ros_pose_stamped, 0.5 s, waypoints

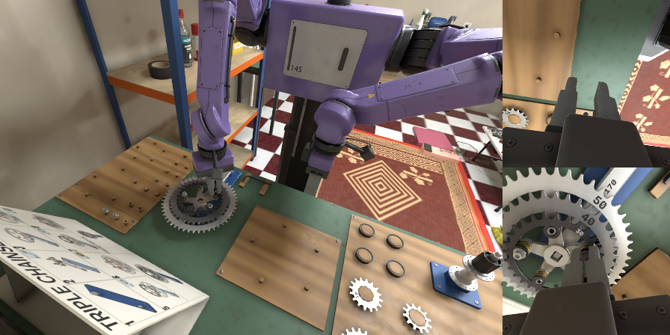R 462 -157 70, 0 0 -100, -76 65 0, 8. L 373 87 127, 0 0 -100, -100 -1 0, 24. Base. Camera 840 99 546, -70 -28 -65, -43 90 8
right_pose: {position: {x: 0.4618, y: -0.1573, z: 0.0702}, orientation: {x: -0.419, y: 0.908, z: 0.002, w: 0.000}}
right_gripper: {position: 0.0084}
left_pose: {position: {x: 0.3732, y: 0.0869, z: 0.1272}, orientation: {x: 0.712, y: -0.702, z: 0.002, w: 0.002}}
left_gripper: {position: 0.0241}
base: {forward: 0.0000, left: 0.0000, turn_left: 0.000}

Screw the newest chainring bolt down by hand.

right_pose: {position: {x: 0.4623, y: -0.1577, z: 0.0699}, orientation: {x: -0.485, y: 0.874, z: 0.001, w: 0.000}}
right_gripper: {position: 0.0234}
left_pose: {position: {x: 0.3734, y: 0.0868, z: 0.1269}, orientation: {x: 0.712, y: -0.702, z: 0.001, w: 0.002}}
